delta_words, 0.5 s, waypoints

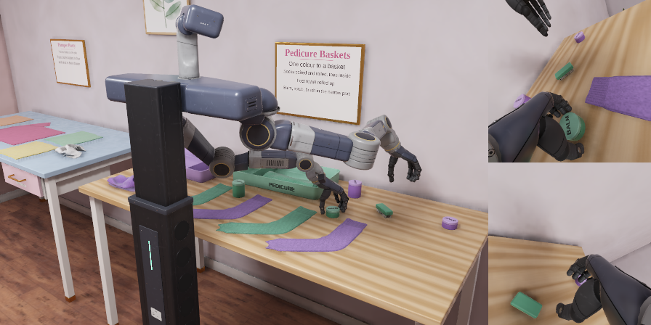R 563 591 1522, 0 100 1, 98 0 22, 56, tips 15 11 124, 21 82 126, 4 83 126, -12 82 122, -28 85 109. L 322 725 1542, 0 100 0, -97 0 -22, 66, tips 15 -7 124, 21 -88 125, 4 -89 125, -12 -89 122, -27 -89 109. Base. Camera 751, -1 32 95, 100 2 0

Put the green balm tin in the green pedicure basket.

R right 0 close 1t500500500i500500500m500500500r500500500l500499500 L down 7 near 1 tipaway 0 close 7t500494500i500509500m500508500r500508500l500506500 B500500500
